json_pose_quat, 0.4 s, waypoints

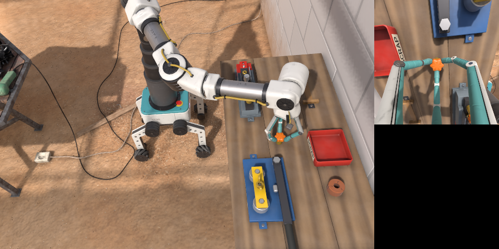R 525 -665 888, 0 0 -100, -81 59 0, 29, tips 0 -19 198, 18 10 199, -19 12 199. Base. Camera 294 -1316 1865, -8 60 -80, 99 0 -11
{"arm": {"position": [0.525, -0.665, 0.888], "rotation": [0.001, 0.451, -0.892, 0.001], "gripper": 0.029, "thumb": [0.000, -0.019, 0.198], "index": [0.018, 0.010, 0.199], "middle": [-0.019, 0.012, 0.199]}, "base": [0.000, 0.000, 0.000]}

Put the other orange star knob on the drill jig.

{"arm": {"position": [0.526, -0.664, 0.897], "gripper": 0.014, "thumb": [0.000, 0.004, 0.190], "index": [-0.012, -0.006, 0.186], "middle": [0.014, -0.008, 0.184]}}
